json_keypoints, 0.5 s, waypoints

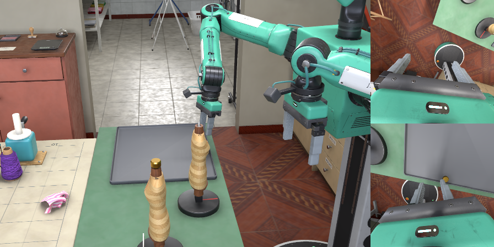R 452 -222 963, 13 5 -99, 19 -98 -3, 41. L 431 417 1227, 0 0 -100, 0 -100 0, 110. Base. Camera 906 1199 1714, -23 -87 -44, -97 26 -1
{"right": {"points": [435.9, -228.0, 1082.1, 445.9, -192.0, 964.1, 457.7, -251.7, 962.6]}, "left": {"points": [431.2, 416.7, 1347.4, 431.0, 351.5, 1227.6, 431.0, 481.5, 1227.3]}, "base": [0.0, 0.0, 0.000]}

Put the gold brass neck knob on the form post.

{"right": {"points": [432.2, -275.3, 1004.4, 432.5, -244.4, 884.6, 432.1, -305.2, 884.3]}, "left": {"points": [431.1, 416.3, 1347.5, 430.9, 351.1, 1227.7, 430.9, 481.1, 1227.4]}, "base": [-0.1, 0.0, 0.000]}
